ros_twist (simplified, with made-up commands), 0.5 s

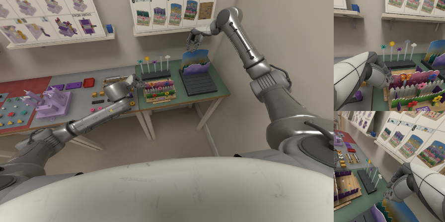R 767 -220 227, 0 30 -96, 75 64 20, 3, tips 16 37 135, 17 65 135, 7 47 80, -11 43 71. L 628 80 95, 23 -58 -78, -97 -21 -13, 0, tips 18 -46 133, 18 -57 135, 7 -48 68, -11 -47 60. Base. Camera 123 -8 620, 50 -5 -86, -11 -99 0

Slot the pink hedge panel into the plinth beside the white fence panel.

right_twist: {linear: {x: 0.000, y: 0.000, z: 0.000}, angular: {x: 0.00, y: 0.00, z: 0.00}}
right_gripper: {position: 0.003}
right_thumb: {thumb_x: 0.000, thumb_y: 0.000, thumb_z: 0.000}
right_index: {index_x: 0.000, index_y: 0.000, index_z: 0.000}
right_middle: {middle_x: 0.000, middle_y: 0.000, middle_z: 0.000}
right_ring: {ring_x: 0.000, ring_y: 0.000, ring_z: 0.000}
left_twist: {linear: {x: 0.000, y: 0.000, z: -0.024}, angular: {x: 0.00, y: 0.00, z: 0.00}}
left_gripper: {position: 0.000}
left_thumb: {thumb_x: 0.000, thumb_y: 0.000, thumb_z: -0.002}
left_index: {index_x: 0.000, index_y: 0.000, index_z: 0.000}
left_middle: {middle_x: 0.000, middle_y: 0.000, middle_z: 0.000}
left_ring: {ring_x: 0.000, ring_y: 0.000, ring_z: 0.000}
cmd_vel: {linear: {x: 0.000, y: 0.000}, angular: {z: 0.000}}
